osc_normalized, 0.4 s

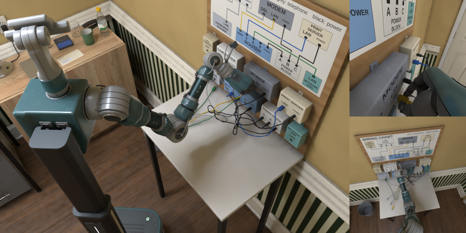R 367 -659 264, 29 -45 -84, -73 -67 11, 4, tips 17 33 124, 16 58 126, 7 45 62, -10 43 56, -22 42 51. Base. Camera -626 -485 1248, 64 11 -76, 8 -99 -8

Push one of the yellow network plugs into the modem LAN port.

[0.003, -0.001, 0.002, 0.000, 0.000, 0.000, 1.00, 0.006, 0.050, -0.029, 0.012, -0.054, -0.034, 0.000, 0.000, 0.000, 0.000, 0.000, 0.000, 0.000, 0.000, 0.000, 0.000, 0.000, 0.000]
